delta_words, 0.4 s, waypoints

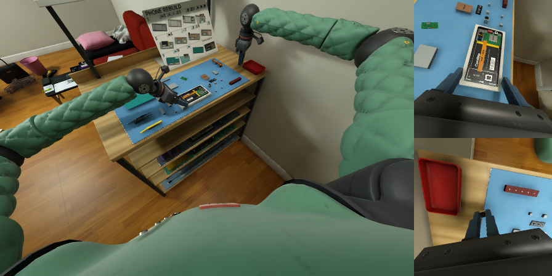R 199 433 820, 0 100 -1, -49 0 -87, 13. L -132 462 536, 53 74 41, 62 0 -79, 87. Base. Camera 501, 0 83 55, 100 0 0

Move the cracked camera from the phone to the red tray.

R right 65 away 50 cw 18 close 3 L right 1 tipaway 0 B500500499
